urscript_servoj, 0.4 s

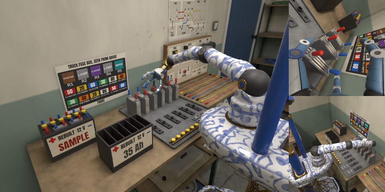R joints 27 78 33 42 26 82 -53, 673 45 189, -1 87 -49, 86 26 44, 131, tips 0 -74 147, 63 37 147, -63 37 147. Torso joints 593. Base. Camera -193 747 666, 71 -55 -45, -63 -78 -4
servoj([0.4687, 1.3593, 0.5739, 0.7376, 0.4555, 1.4300, -0.9212])
rq_move(21)
set_thumb([0.000, -0.074, 0.147])
set_index([0.063, 0.037, 0.147])
set_middle([-0.063, 0.037, 0.147])
set_torso([0.593])
set_base([0.000, 0.000, 0.0000])

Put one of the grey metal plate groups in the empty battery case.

servoj([0.4668, 1.3733, 0.5713, 0.7282, 0.4528, 1.4266, -0.9278])
rq_move(46)
set_thumb([0.000, -0.065, 0.149])
set_index([0.051, 0.030, 0.149])
set_middle([-0.051, 0.030, 0.149])
